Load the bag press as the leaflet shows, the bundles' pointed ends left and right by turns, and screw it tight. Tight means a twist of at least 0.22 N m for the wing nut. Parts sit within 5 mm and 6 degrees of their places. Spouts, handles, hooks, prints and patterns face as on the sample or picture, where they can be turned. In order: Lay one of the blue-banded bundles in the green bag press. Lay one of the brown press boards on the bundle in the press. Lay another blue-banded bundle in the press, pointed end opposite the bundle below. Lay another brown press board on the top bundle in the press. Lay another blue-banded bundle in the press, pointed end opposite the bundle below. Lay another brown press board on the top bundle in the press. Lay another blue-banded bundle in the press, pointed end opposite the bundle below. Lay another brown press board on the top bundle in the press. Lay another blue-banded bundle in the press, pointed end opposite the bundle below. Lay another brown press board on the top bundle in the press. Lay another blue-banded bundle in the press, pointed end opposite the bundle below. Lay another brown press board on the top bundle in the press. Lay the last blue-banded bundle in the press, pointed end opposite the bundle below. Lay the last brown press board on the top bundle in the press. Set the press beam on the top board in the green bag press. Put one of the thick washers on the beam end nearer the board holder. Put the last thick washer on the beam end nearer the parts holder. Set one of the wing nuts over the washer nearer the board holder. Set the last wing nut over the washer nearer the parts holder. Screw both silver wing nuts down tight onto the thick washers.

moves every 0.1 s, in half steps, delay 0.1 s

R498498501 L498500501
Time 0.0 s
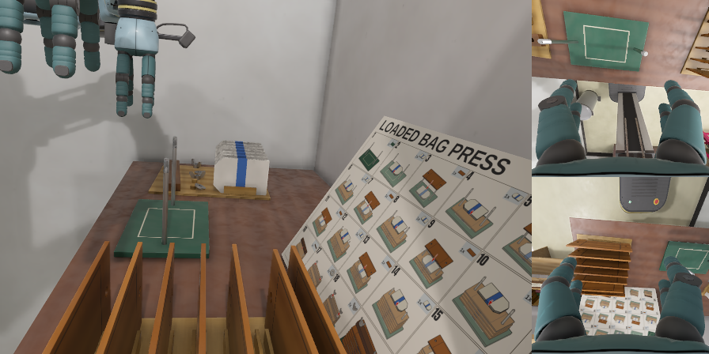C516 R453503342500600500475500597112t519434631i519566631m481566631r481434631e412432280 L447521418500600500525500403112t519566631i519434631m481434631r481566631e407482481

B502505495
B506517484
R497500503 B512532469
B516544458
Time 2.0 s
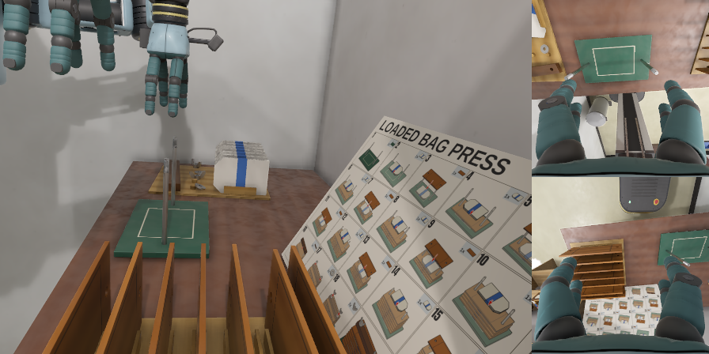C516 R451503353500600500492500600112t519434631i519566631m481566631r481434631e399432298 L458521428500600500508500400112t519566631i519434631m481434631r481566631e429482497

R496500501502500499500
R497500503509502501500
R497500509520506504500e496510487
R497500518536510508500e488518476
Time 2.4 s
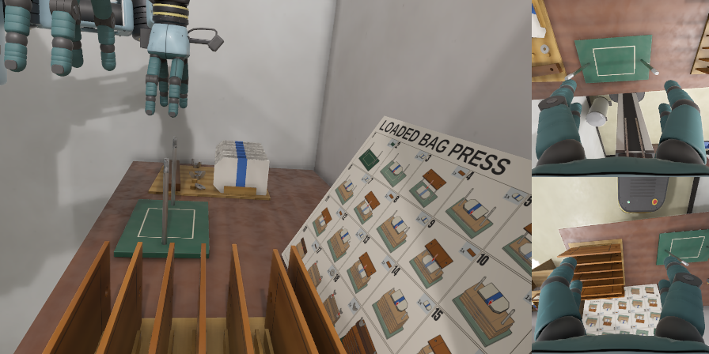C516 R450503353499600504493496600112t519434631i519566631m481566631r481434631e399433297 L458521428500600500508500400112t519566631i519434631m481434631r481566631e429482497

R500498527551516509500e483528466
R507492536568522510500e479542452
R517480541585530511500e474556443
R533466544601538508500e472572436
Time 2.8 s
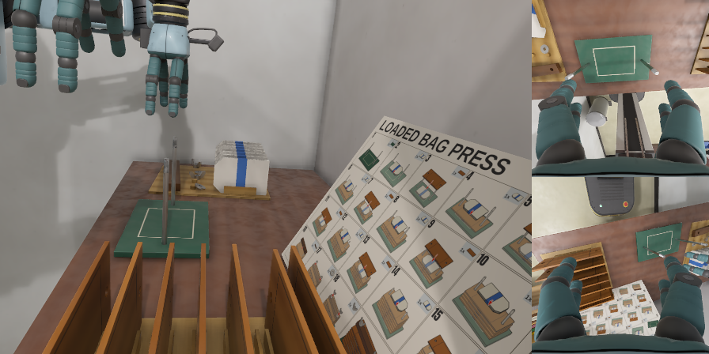C516 R452502359496593538505462593112t519434631i519566631m481566631r481434631e396438290 L458521428500600500508500400112t519566631i519434631m481434631r481566631e429481497

R552452540613548507500e471590434
R577442526621558506500e475606432
R602442506624570509500e480624435
R624458482622584516500e488642443
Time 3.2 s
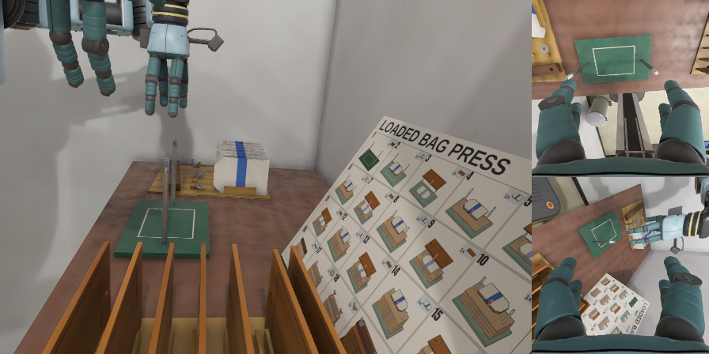C516 R463493366512551585529416546112t519434631i519566631m481566631r481434631e391454279 L457521428500600500508500400112t519566631i519434631m481434631r481566631e429482497

R637496462616592529500e501658456
R637552457603596549500e516666472
R622624475587590571500e531670490
R590690520566576597500e548668512
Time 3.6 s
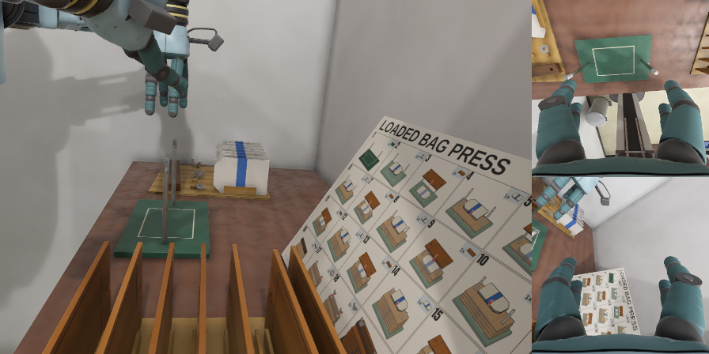C516 R486496359553503585552420471112t519434631i519566631m481566631r481434631e392479274 L458521428500600500508500400112t519566631i519434631m481434631r481566631e429482497

R559668561553558616500e558634526
R533580580545544624500e565576528
R507478575537536620500e561518521
R485444559527532613500e560488519
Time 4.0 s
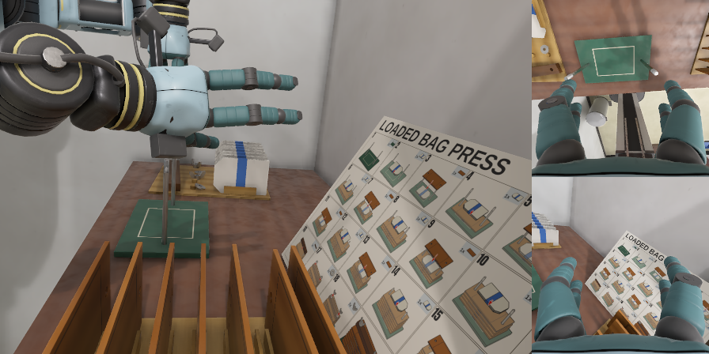C516 R496514368569521569572476435112t519434631i519566631m481566631r481434631e402495277 L458521428500600500508500400112t519566631i519434631m481434631r481566631e429482497

R471472549514526607500e565480522
R466516540502522602500e571476526
R461544535492520597500e575470531
R455548524482518589500e574458536
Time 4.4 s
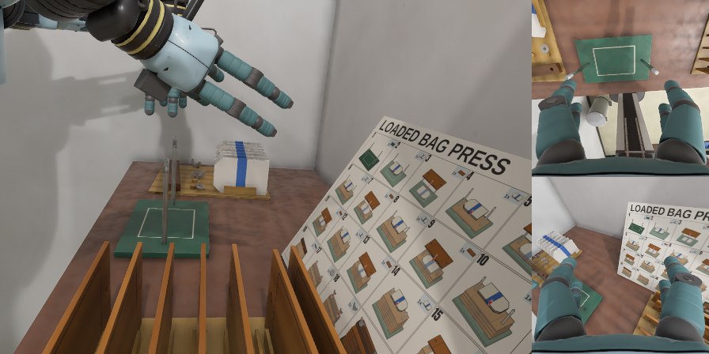C516 R491514375556554563563521425112t519434631i519566631m481566631r481434631e412492281 L457521428500600500508500400112t519566631i519434631m481434631r481566631e429482497

R445542513473518582500e568446536
R440532496464520574500e561438535
R437520480458522567500e551432535 Le502500499
R441508466456524560500e542428533
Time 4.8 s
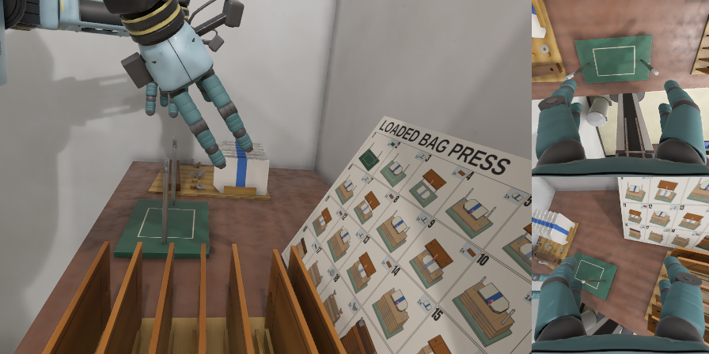C516 R481521375532583546542532415112t519434631i519566631m481566631r481434631e422483286 L458521428500600500508500400112t519566631i519434631m481434631r481566631e429482497

R446498456453524552500e532426530
R451490450455524543500e527430532
R456482447457524536500e517434526
R463476449461522529500e512442524
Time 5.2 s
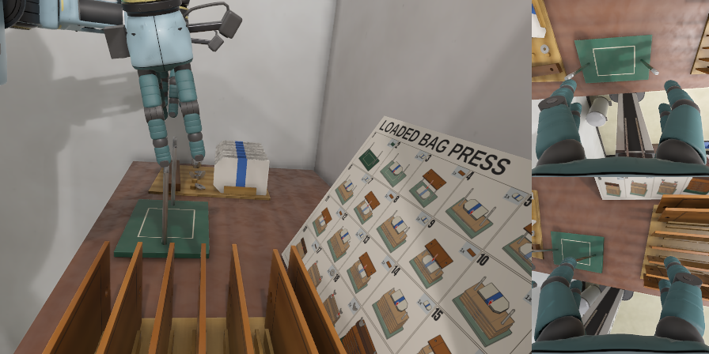C516 R473521367512597521522518404112t519434631i519566631m481566631r481434631e426471290 L458521428500600500508500400112t519566631i519434631m481434631r481566631e429482497

R469474453465520523500e506448519
R475476462472518517500e506458519
R480480471478514511500e502468514
R488486481485510507500e504480511
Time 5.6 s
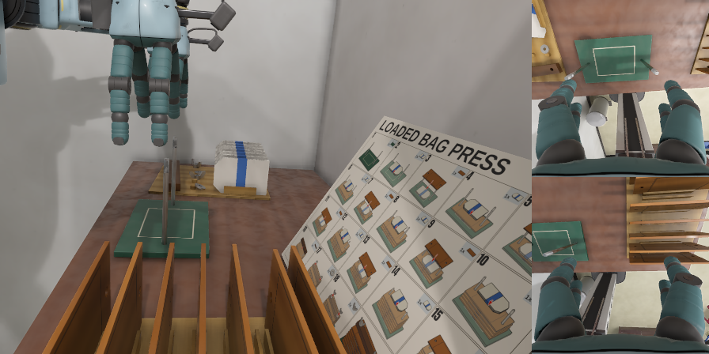C516 R468517360502600504510504401112t519434631i519566631m481566631r481434631e426464293 L458521428500600500508500400112t519566631i519434631m481434631r481566631e429482497

R493492490491504505500e502488506
hold
R497498499498500501500
hold
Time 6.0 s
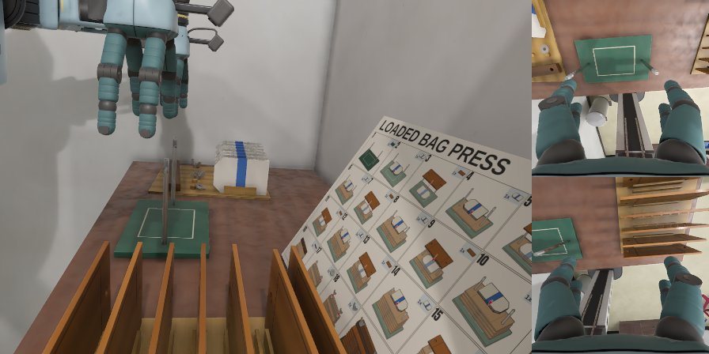C516 R467516358500600500508500400112t519434631i519566631m481566631r481434631e426462293 L458521428500600500508500400112t519566631i519434631m481434631r481566631e429482497

hold
hold
hold
R496498501
hold
R494498502
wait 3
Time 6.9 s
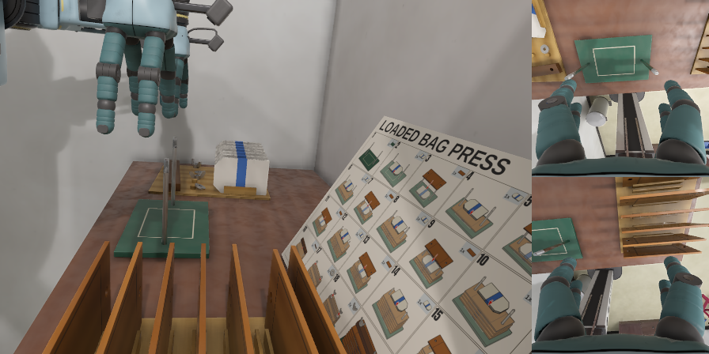C516 R467516358500600500508500400112t519434631i519566631m481566631r481434631e426462293 L458521428500600500508500400112t519566631i519434631m481434631r481566631e429482497

R496490514t500503500i500497500m500497500r500503500 L504500511t500497500i500504500m500504500r500496500
R493484531500498500500t500505501i500493502m500493502r500507502 L515500527502500499500t500488500i500512500m500512500r500488500
R488484562500496500500t500517504i500474505m500474505r500526505 L532498555t500488500i500512500m500512500r500488500
R481490594500494500500t500505501i500493502m500493502r500507502 L548498581504498501500t500489500i500511500m500511500r500489500
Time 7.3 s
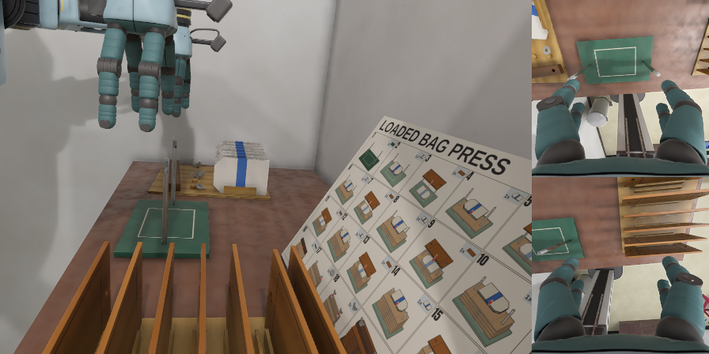C516 R466514362500600500509500400102t519440632i519559633m481559633r481441633e428461296 L460521431500600501508501400098t519557631i519443631m481443631r481557631e428482499

R477494622500494500500t500515503i500476503m500476503r500524503 L562498604504498501500t500489500i500511500m500511500r500489500
R474498640500494500500t500499499i500502499m500502499r500498499e559472603 L571502620506498500500t500489500i500511500m500511500r500489500
R471498647t500493497i500511496m500511496r500488496e555472615 L577508627t500489500i500511500m500511500r500489500
R469500650502494499500e549476623 L577516627506498498500t500489500i500511500m500511500r500489500
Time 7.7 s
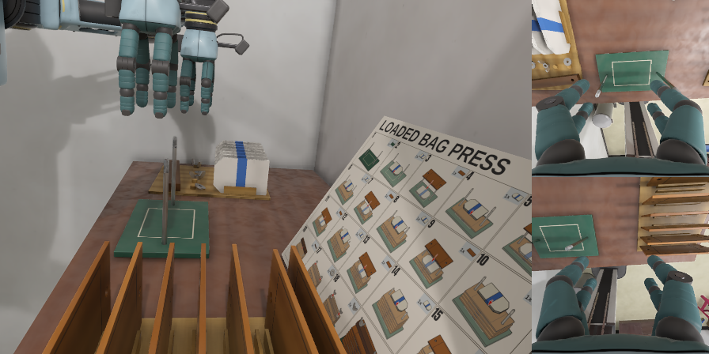C516 R463514383500600499512499401087t519446633i519549635m481549635r481451635e437457311 L471522449499600503509503400074t519544631i519455631m481455631r481546631e423482505

R470500646 L577532625506498498500t500489500i500511500m500511500r500489500
R471500641502494499500i500506498m500506498 L573546620508498498500t500488500i500511500m500511500r500489500
R474500638502494499500t500499500r500498499 L572558618t500488500i500511500m500511500r500489500
R473500636 L572564616506500498500t500493500i500512500m500512500r500488500
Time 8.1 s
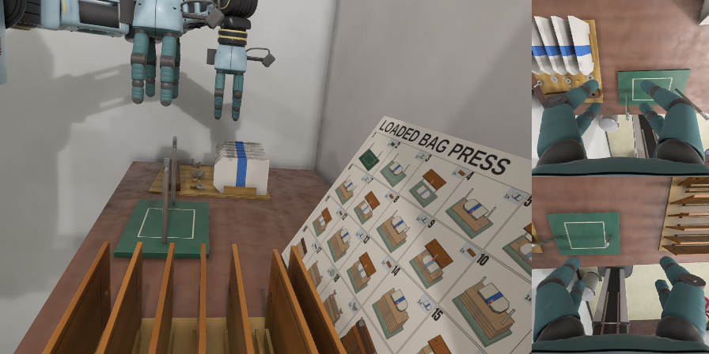C516 R459514406500600499515499401106t519439631i519561631m481561631r481439631e443454332 L484528469499600505510505401048t519530631i519467632m481467632r481534631e421483507

R474500632502496499500e505504622 L572566616506500500500t500494500i500505500m500505500r500495500
R475498623502496499500e495504617 L571566612508500498500i500506500m500506500r500494500
R479498601504496499500e491504599 L563568602508500498500t500495499i500506499m500506499r500494499
R482498577504496499500 L552570586t500490497i500515496m500515496r500485496
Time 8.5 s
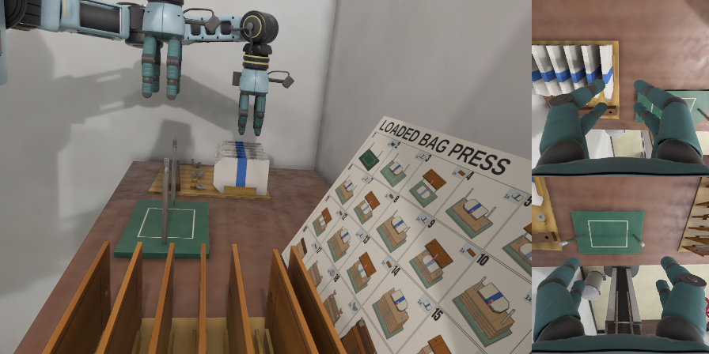C516 R456514426500600499518499402107t519438631i519561631m481561631r481438631e443455351 L495539487498600508510508401034t519524631i519474632m481474632r481526631e423486505

R489498545 L537564560t500500499i500502500m500502500r500498500
R494500521 L523554535t500502500
L510538513
Lt500502501
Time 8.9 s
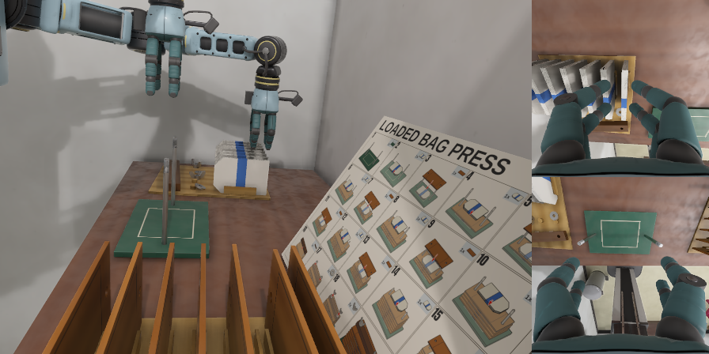C516 R454514433500600500519500402107t519438631i519561631m481561631r481438631e443455357 L500548496498600509511509401030t519523630i519478631m481478631r481522631e425489501

R497498499 L497508499
R497498499500500500500 Li500499500m500499500r500501500
hold
hold
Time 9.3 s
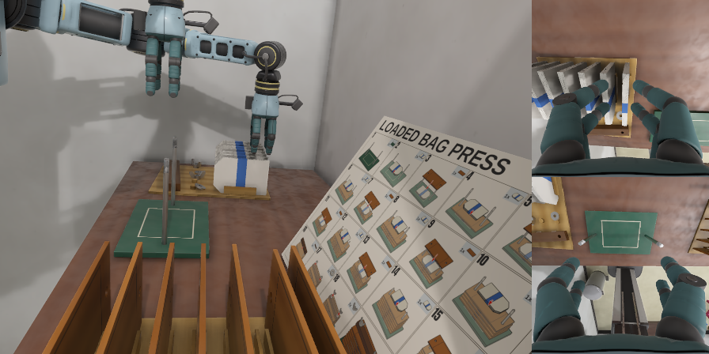C516 R454514433500600500519500402107t519438631i519561631m481561631r481438631e443455357 L500550496499600509510509401032t519524631i519476631m481476631r481524631e425490502

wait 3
R498500494 L496496495
hold
L496496495
R498498494
